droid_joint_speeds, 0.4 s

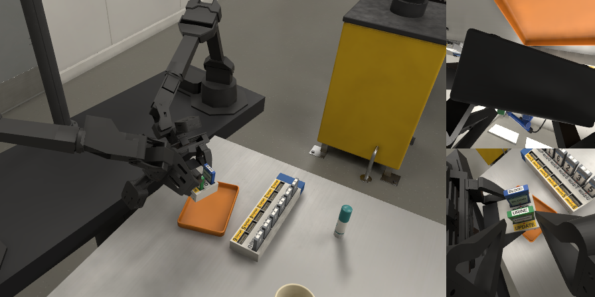R joints 43 17 86 34 50 131, 389 -38 1010, 6 65 -76, 97 -21 -11, 42. L joints 70 27 86 -62 50 95, 380 -7 963, 79 -19 -59, 20 98 -5, 65. Camera 852 -540 1644, -47 62 -63, 78 62 3

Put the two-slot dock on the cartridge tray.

[-0.26, -0.42, 0.40, -0.14, 0.08, -0.10, 0.36, 0.03, 0.09, -0.16, 0.00, 0.31, 0.14, 0.10]
